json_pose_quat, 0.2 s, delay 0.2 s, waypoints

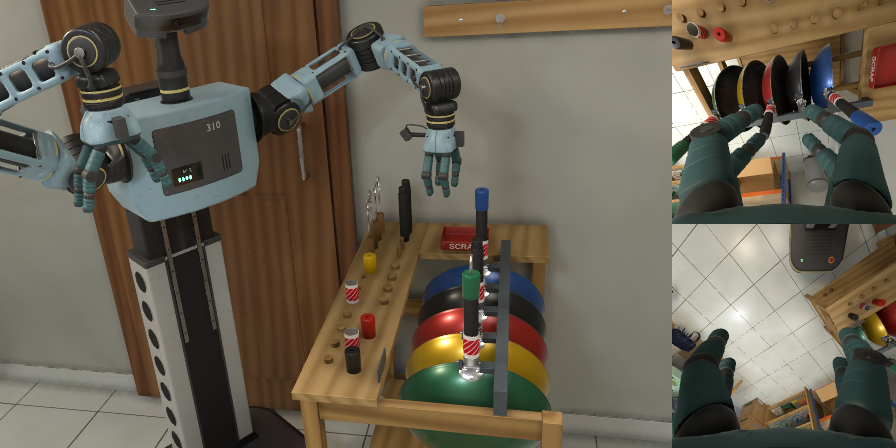R 369 -273 493, 0 0 -100, 0 100 0, 112, tips 19 -66 131, 19 66 131, -19 66 131, -19 -66 131. L 435 401 307, 1 0 -100, -41 91 0, 42, tips 19 29 131, 19 -30 131, -19 -29 131, -19 29 131. Base. Camera 1369 -641 847, -72 57 -40, 65 76 -8
{"right": {"position": [0.369, -0.273, 0.493], "rotation": [0.001, 0.000, -1.000, -0.001], "gripper": 0.112, "thumb": [0.019, -0.066, 0.131], "index": [0.019, 0.066, 0.131], "middle": [-0.019, 0.066, 0.131], "ring": [-0.019, -0.066, 0.131]}, "left": {"position": [0.435, 0.401, 0.307], "rotation": [0.003, -0.209, 0.978, 0.000], "gripper": 0.042, "thumb": [0.019, 0.029, 0.131], "index": [0.019, -0.030, 0.131], "middle": [-0.019, -0.029, 0.131], "ring": [-0.019, 0.029, 0.131]}, "base": [0.000, 0.000, 0.000]}

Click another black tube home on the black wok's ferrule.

{"right": {"position": [0.369, -0.272, 0.493], "rotation": [0.001, 0.000, -1.000, 0.000]}, "left": {"position": [0.436, 0.401, 0.307], "rotation": [0.002, -0.211, 0.977, 0.001], "gripper": 0.043, "thumb": [0.019, 0.030, 0.131], "index": [0.019, -0.031, 0.131], "middle": [-0.019, -0.030, 0.131], "ring": [-0.019, 0.030, 0.131]}, "base": [0.068, -0.062, 0.222]}
